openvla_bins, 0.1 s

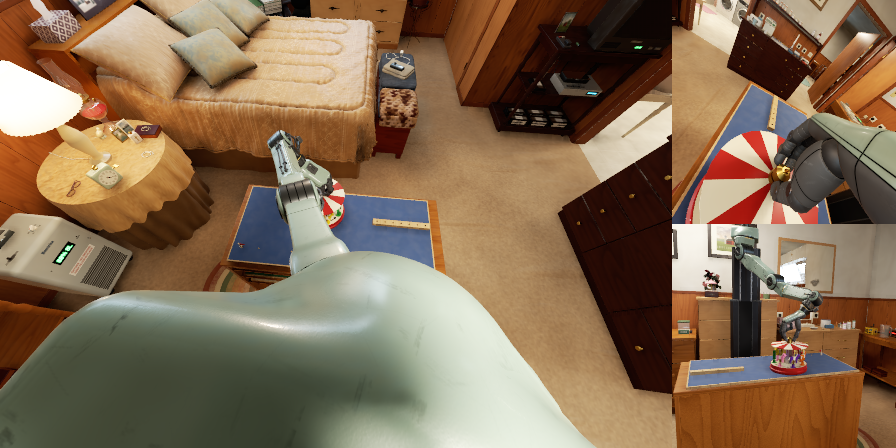R -62 -146 968, 5 50 87, 92 31 -23, 23, tips 17 32 148, 31 74 149, 8 74 150, -13 51 67. Base. Head 21 62. Camera 1726, 0 -48 -88

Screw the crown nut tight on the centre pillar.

128 128 128 128 128 128 60 128 128 128 128 128 128 128 128 128 128 128 128 128 128 128 128 128
